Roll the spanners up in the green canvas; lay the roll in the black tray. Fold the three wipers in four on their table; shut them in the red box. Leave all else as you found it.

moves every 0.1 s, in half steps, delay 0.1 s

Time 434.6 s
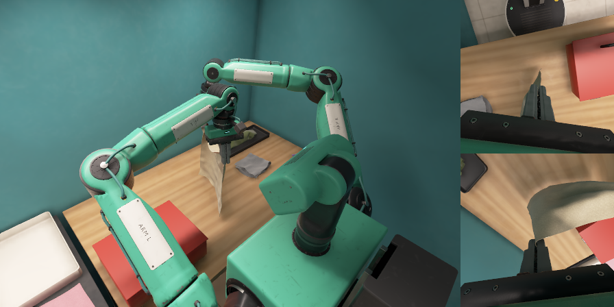C537 R484636473481598491524496403002e587587464 L506638421506599484407499464002e441600362

R566510530e556514512 L567510522507500504500
R587514541497500501500e574524516 L591514529507500504500
R594518544497500501500e581532517 L600516533508500502500
R590522544e578536514 L595520533508500502500
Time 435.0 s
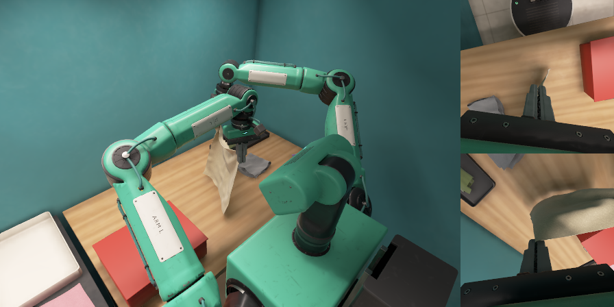C537 R501640481479597489525494403002e603591467 L524641427503599489407499464002e453598371

R569524532499500502500e560532509 L573522525506500501500
R545526518 L547524514506498501500
R510528503 L511526501
R481530489 L481528489
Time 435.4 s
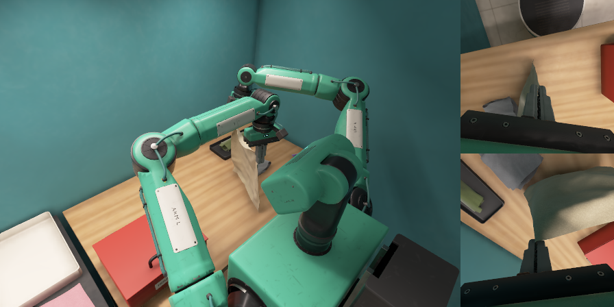C537 R511646486478597488525494403002e612596468 L535647431502600493407499463002e461599376

R461532481 L459532480
R450536475 L450538475
R444542473 L444542473
R443544472e444500506 L443546472
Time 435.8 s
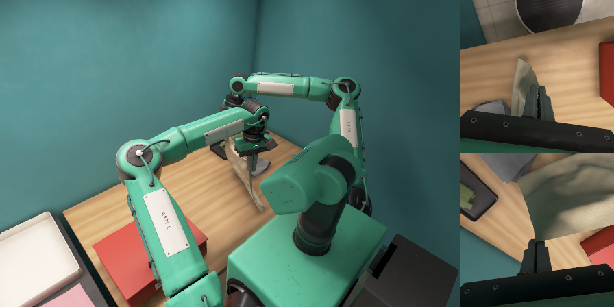C537 R503653483478597488525494403002e607597470 L526654428502600493407500463002e454602373

R441548471e439502506 L441548471
R440550468e437506505 L442550469
R443550472e439510506 L443550472502500501500
R448548474e442514505 L446550474
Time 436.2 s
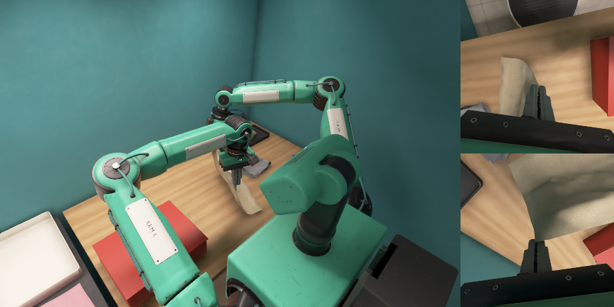C537 R490664477479597488525494403002e594597471 L514665422502600493407500464002e441608367

R452548476e445516504 L452550476
R452550474e443518503 L453552477
R456548476e447518503 L457546479
R461544479e450518502 L459544480
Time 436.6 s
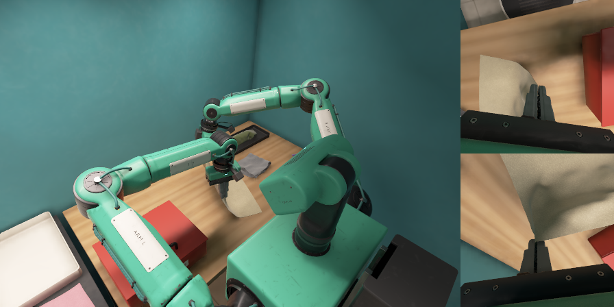C537 R478677472478597488525494403002e580600472 L502678417502600494407500464002e430615360

R465540481e455518500 L463542480
R466538483e456520499 L467540481
R469536485e458520499 L470536483
R472532484e462520499 L471532486
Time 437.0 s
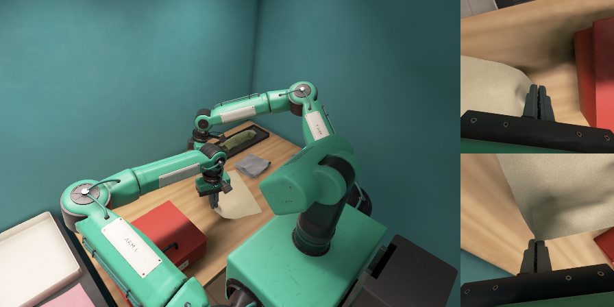C537 R471686469478597488525494403002e571604472 L494687414502600494407500464002e424620355

R479524488e471516499 L478526489
R487516491e479512498 L487516491
R494506495 L494506495499500502500
hold
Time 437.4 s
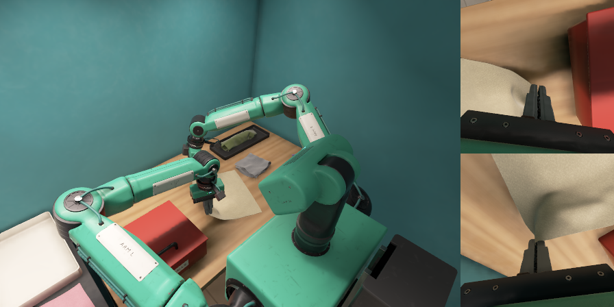C537 R467690467478597489524494403002e567606471 L491691412502600493407500464002e422622353

hold
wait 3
R503498499
hold
hold
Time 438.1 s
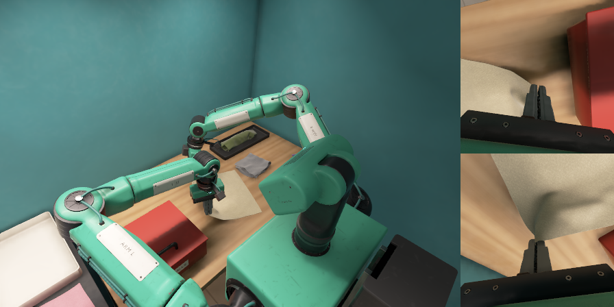C537 R467690467478597489524494403002e567606471 L491691412502600493407499464002e422622353

hold
R512484503497502501500 L513482502
R524468510497504501500 L526466506
R537456516497504501500 L539456510
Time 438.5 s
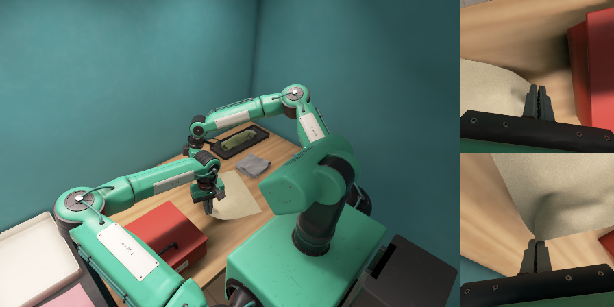C537 R469688468478597488524493403002e571605472 L492688413502600493407499464002e424620355

R544456519497504501500 L547454512
R549468522496504503500 L548466515
R551480523494504504500e557502510 L549478518503500499500
R553488524493504505500e557508510 L551490518
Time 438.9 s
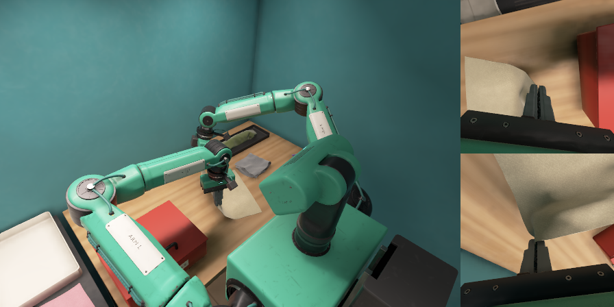C537 R478680473475596486521491403002e583604474 L502681416502600493407499464002e431616361

R554494522493502505500e559516511 L553496519504500502500
R556506523493502505500e561524512 L555508520504500502500
R557522524493504505500e558530513 L555520520
R557536524493504505500e556536512 L553534519503498499500
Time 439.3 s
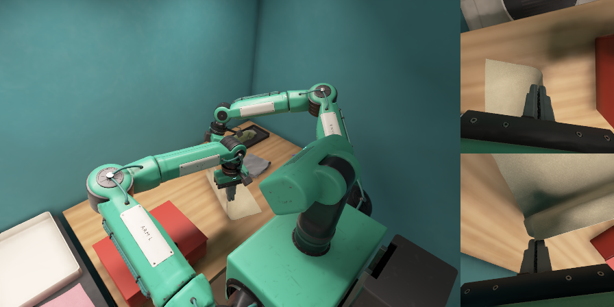C537 R490681478471594481519487403002e597608476 L514681421501600495407499464002e439616370

R556546523493504505500 L553546519504498500500
R557550524494504504500 L553552519504500502500
R559552525492502503500 L556552518504500502500
R554550522493502505500 L552550517504500500500
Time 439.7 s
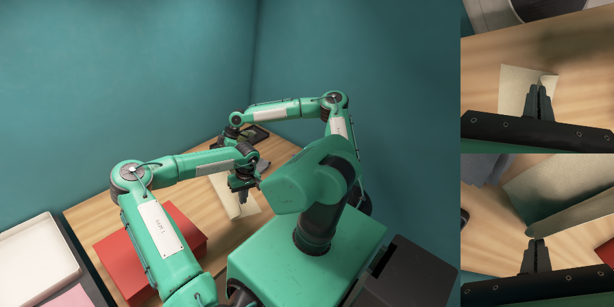C537 R503691484467592477517482403002e610617477 L525692425500600497407499464002e449621379

R547548518493504505500 L546546516504500500500
R538538514 L534538512
R528528511497502501500e523536503 L527528509
R522522509497500501500 L522522506
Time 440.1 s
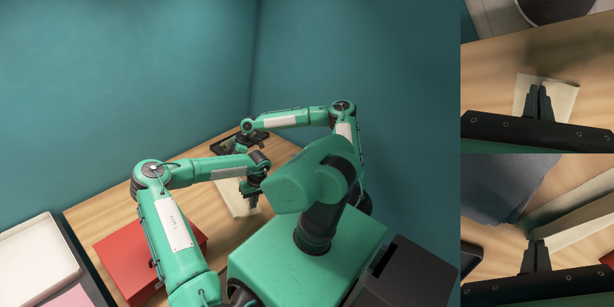C537 R512701488464589474516479404002e618625478 L535701429500600499407499464002e456626384

R521518508497500501500 L519518503502500501500
R515512505499502502500 L514514503
R510506503499502502500 L509508500
hold
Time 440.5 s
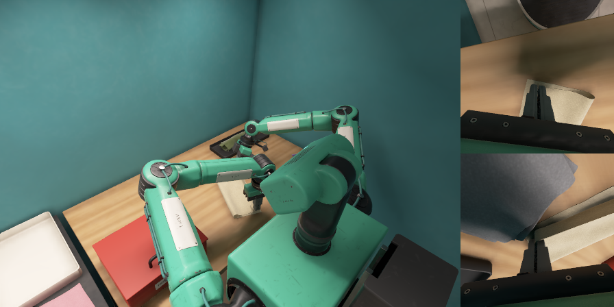C537 R516705489462589473516477404002e621628477 L538705430499600499407499464002e459628386

hold
hold
R501500498500500500510 L503500499500500500510
R504500500500500500518 L506500501500500500518
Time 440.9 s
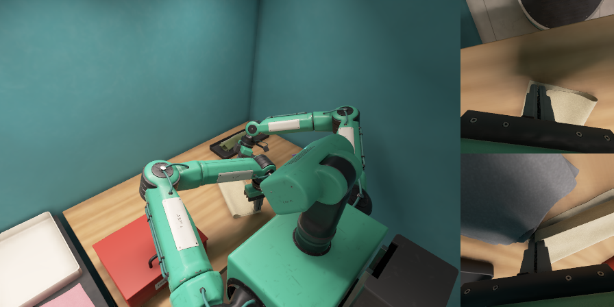C537 R516705490462588472516477404004e621628477 L538705430499600499407499464006e460628386

R506498501 L510498503
R508494502 L514496503
R512486503 L516488503
R515476505 L516478503
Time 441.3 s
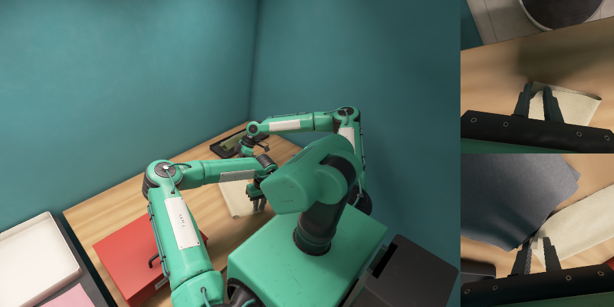C537 R518705491462588472516477404020e623628477 L541705431499600499407499464020e462628387

R519458507 L512458503
R519446507 L506446501
R513460502 L502460496
R505484498
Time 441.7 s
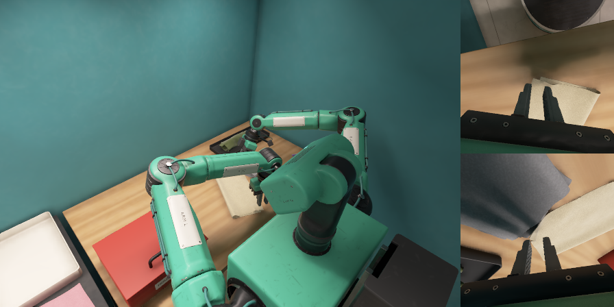C537 R521696493462588472516477404020e627627475 L543696432499600499407499464020e463624387

hold
hold
R500480496507484504504 L486476488502506501500
R498458495517464506512e494484499 L467450477506512501504
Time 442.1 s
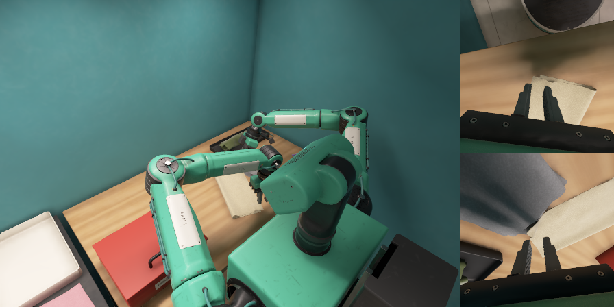C537 R522695493462588472517477404023e628627475 L543696432499600499407499464020e462623386

R497438492528446507500 L442424465508518502500
R496430489536430509507 L423412458508522502500
R497438487538424510500 L412418457508524502500
R496450489538422510505e491486500 L407430459508526502500
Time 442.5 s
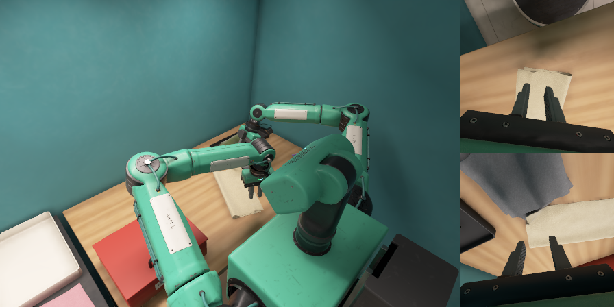C537 R521684492467591476551496414039e627624475 L531682426499600505403500475024e451615378

R498470486536422513500e496488498 L400446462505528503500
R495482482534422517505 L392458465504528502503
R497488479533420519500 L382462469504528502500
R497490474531420518504 L375466472502528501500e423510407
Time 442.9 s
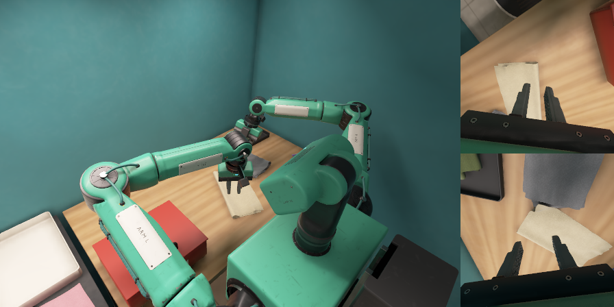C537 R521677489469594484591524467049e628623474 L507669418500599510400500498027e428612356

R498492468530422517500 L371470477502528501500
R500494469528428516500 L377476482502526501500
R502496479519452511500 L419486489502518501500
hold
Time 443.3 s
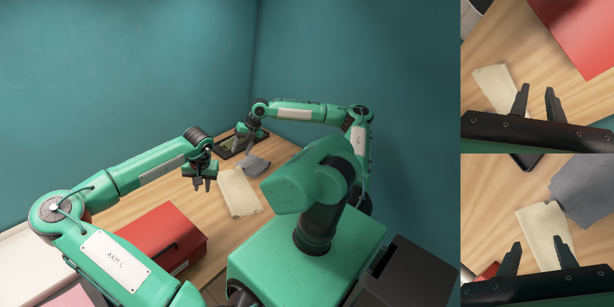C537 R520676483466593486590537525053e631625474 L480663415502599512402500518027e416616339

L501498498
hold
hold
hold
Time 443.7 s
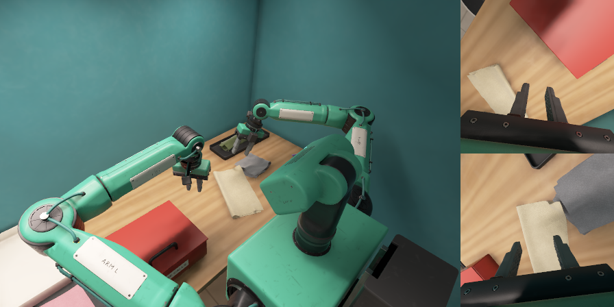C537 R521676483465593486588537528053e631626474 L480663415502599512402500519027e416616339

R498496495
R498496495
R497498496
hold
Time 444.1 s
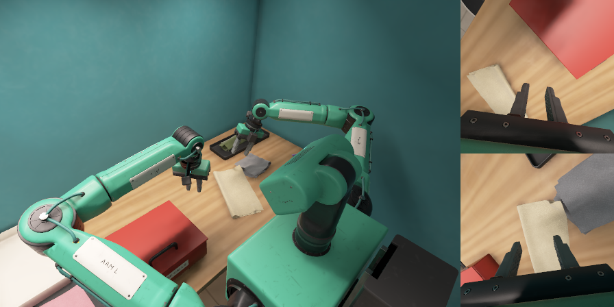C537 R520676482465593486588537528053e630625474 L479663414502599512402500519027e416616339

hold
hold
R501496480513466509505e504496497 L444492497502512501500
R499496466526434515507 L388486496503524499500
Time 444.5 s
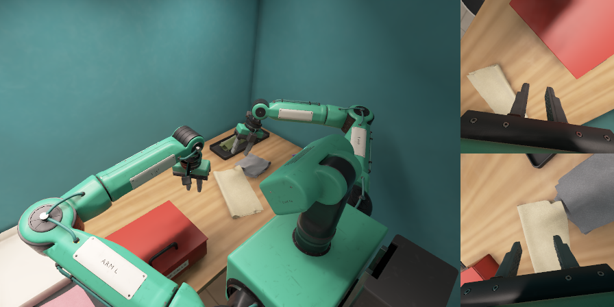C537 R520676481464592486584538537058e631625473 L475662415502599512403499523027e414617336

R496496458533422519500 L368488497503528499500
R494500457532422520500 L374496503502530501500
R499510457531422522500 L379504514502532501500
R499522453531422522500e513516497 L380512521502534501500
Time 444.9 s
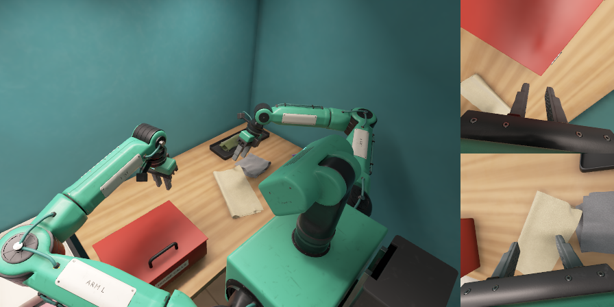C537 R519676472458590486542533585060e634629473 L448661417506599513410500544027e408624325

R496532449533422523500e510516498 L380520526501534503500e495522497
R496538445533422523500e504520500 L380526530499534502500
R497540447530430521500e502520501 L393528532499530502500
R496538454525442517503 L410530534502526501500
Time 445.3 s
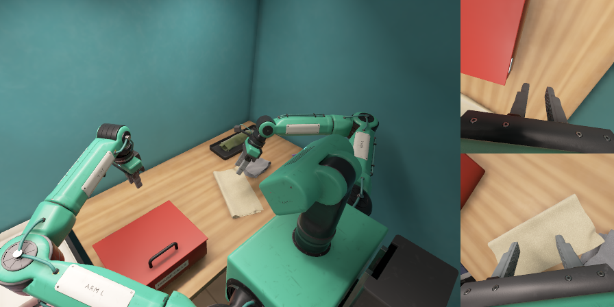C537 R518684462453586482485512598060e637633472 L423667424509599510423501564027e408628326

R499532462518454513500 L430524528502520501500
R500520473513468509500 L453518519501514503500
R501508485506484505500 L478508509501508503500
hold
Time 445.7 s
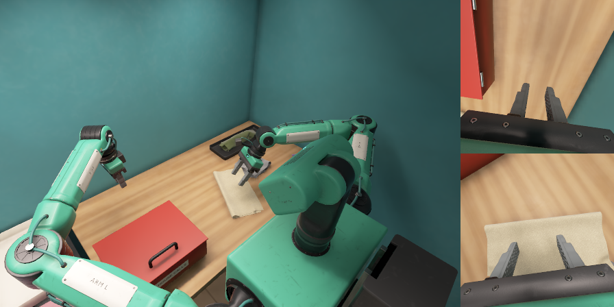C537 R518690456451585479461500592063e637635472 L412671429510599509431500573027e409631331

hold
hold
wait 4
R503500499
L501498498
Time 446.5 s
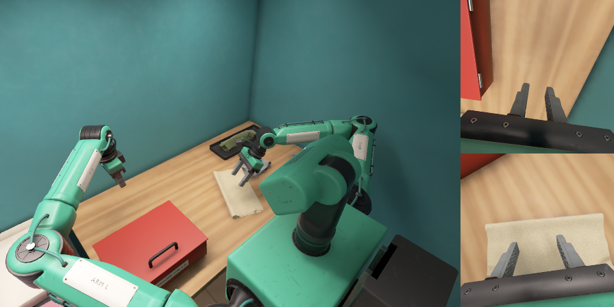C537 R518690456451585479461500592063e637635472 L412671429510599510431500573027e409631331

hold
hold
L502498496
R501500498
R502510501502502501500
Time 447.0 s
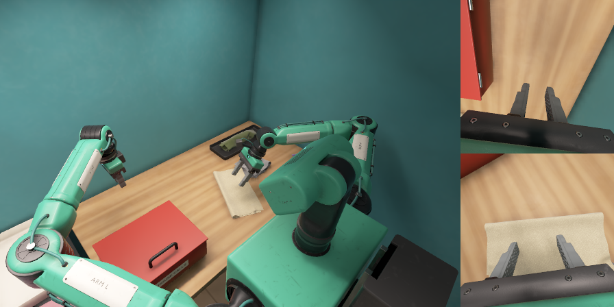C537 R518690456451585479461500592063e637635472 L412671429510599510431500573027e409631331

R502524505502506501500
R500540509500510500500
R500550509500510500500
R499550506500508500500
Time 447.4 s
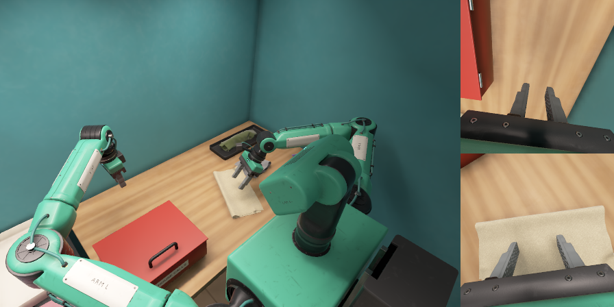C537 R518698458450585482466500594063e637638472 L412671429510599510431500573027e409631331

R502546501500506500500e487506505
R501534498
R501522498
R501512498
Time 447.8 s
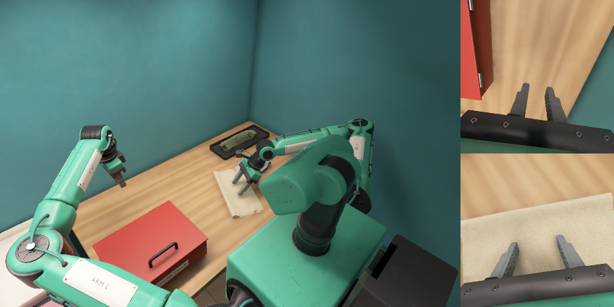C537 R518706459449585483469500595063e636639473 L412671429510599510431500573027e409631331

hold
R501502498501500498497
R501502498501500498509
hold
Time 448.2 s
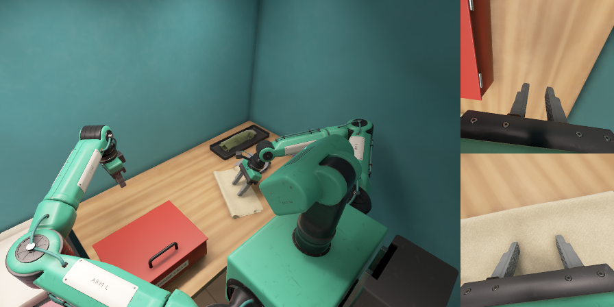C537 R518706459450585483469500595061e636639473 L412671429510599510431500573027e409631331

hold
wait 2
R502500496500500500494
hold
R501500498502500501495
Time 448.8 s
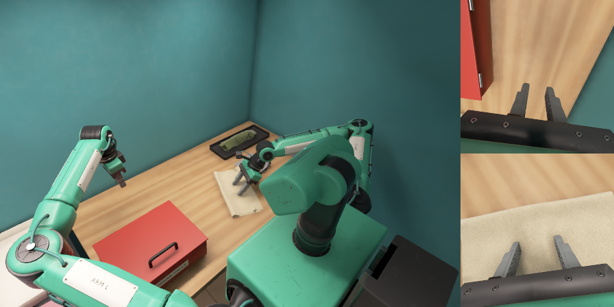C537 R518706459449584483469500595056e636639473 L412671429510599510431500573027e409631331

hold
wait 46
R501500498501500498494
hold
R499502497
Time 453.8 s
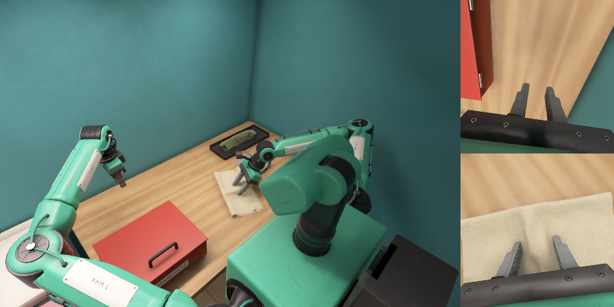C537 R518706459449585483469500595051e636639473 L412671429510599510431500573027e409631331

hold
R501502498500500500494
hold
hold
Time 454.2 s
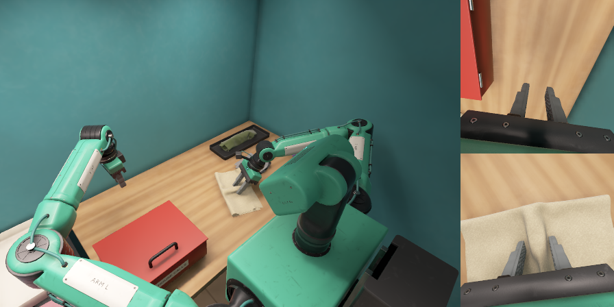C537 R518706459449585483469500595039e636639473 L412671429510599510431500573027e409631331

hold
R501500498500500500494
hold
R501500498501500498494
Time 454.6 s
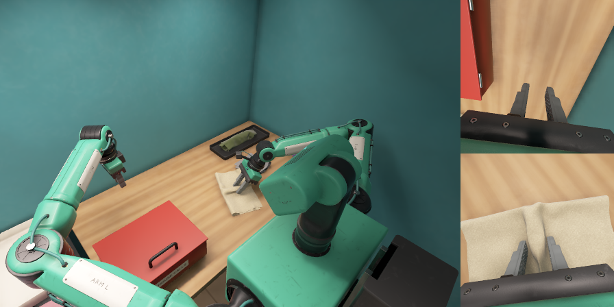C537 R518706459449584483469500595033e636639473 L412671429510599510431500573027e409631331

hold
hold
hold
R501500498500500500494
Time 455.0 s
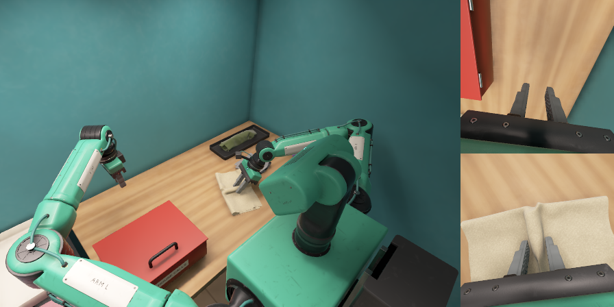C537 R518706459450585483469500595027e636639473 L412671429510599510431500573027e409631331

hold
R501502498500500500495
hold
R501502498500500500497
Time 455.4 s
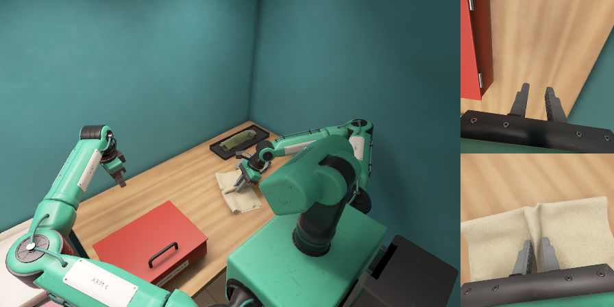C537 R518706459449585483469500595017e636639473 L412671429510599510431500573027e409631331

hold
R502500496501500498495
hold
R502500496500500500497
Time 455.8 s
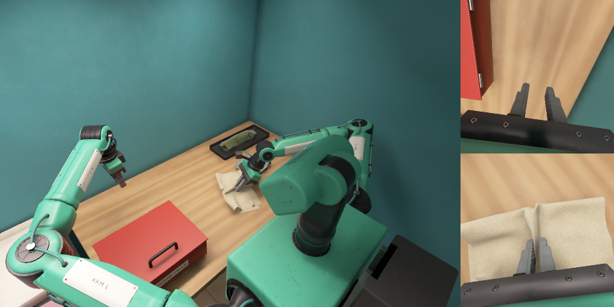C537 R518706459450585483469500595009e636639473 L412671429510599510431500573027e409631331

hold
R502500496500500500504 L501498498
hold
R502500496501500498497
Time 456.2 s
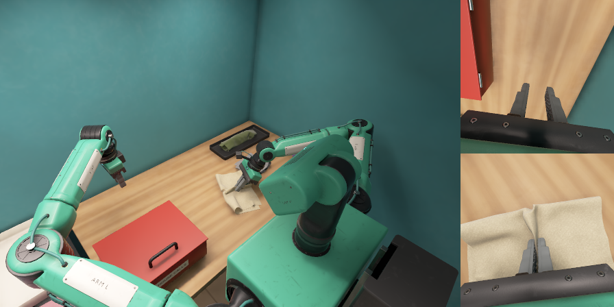C537 R518706459449584483469500595005e636639473 L412671429510599510431500573027e409631331

hold
hold
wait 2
R499502497500500500504
hold
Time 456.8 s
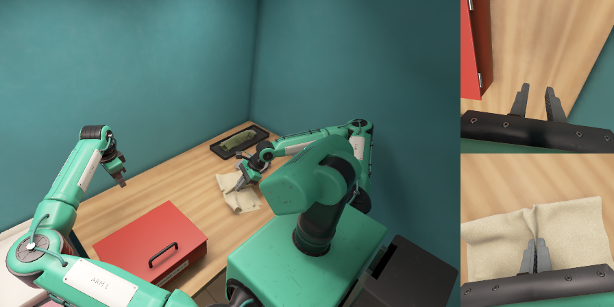C537 R518706459449585484469500595003e636639473 L412671429510599510431500573027e409631331

hold
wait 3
R501492498
R501482498
R499466497
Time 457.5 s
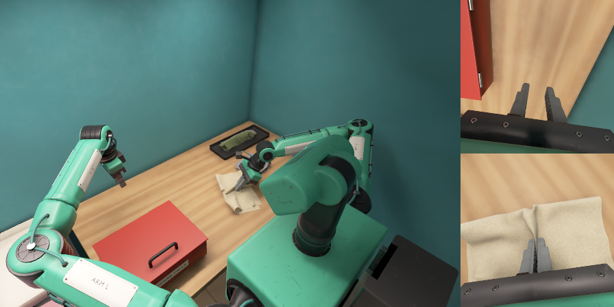C537 R518706459450585484469500595003e636639473 L412671429510599510431500573027e409631331

R500456496
R502454496
R501454498
R499458497
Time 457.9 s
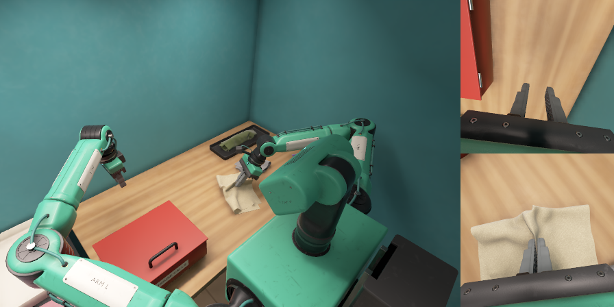C537 R518697459449585484469499595003e638637472 L412671429510599510431500573027e409631331

R499466497e497488501
R499472497e497488501
R501480498e496488500
R501490498e497496501
